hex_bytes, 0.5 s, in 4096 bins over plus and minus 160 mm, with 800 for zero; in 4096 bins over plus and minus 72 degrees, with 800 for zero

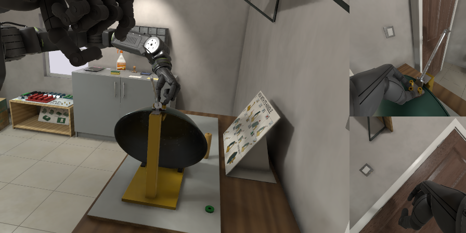R -60 29 265, 63 77 -10, 76 -64 -11, 11, tips 14 23 91, 14 56 92, 5 36 62, -8 34 55, -17 33 50. L -23 225 759, -27 85 -45, -86 -1 50, 1, tips 13 -29 104, 13 -48 105, 6 -37 57, -8 -34 51, -18 -34 46. Base. Camera 538, 3 33 94, 100 -8 0

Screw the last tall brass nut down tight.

8038007FE800800800DDB8008008008008008008008008008008008008008008008058017FB80680080CFFF800800800800800800800800800800800800800800800800800800
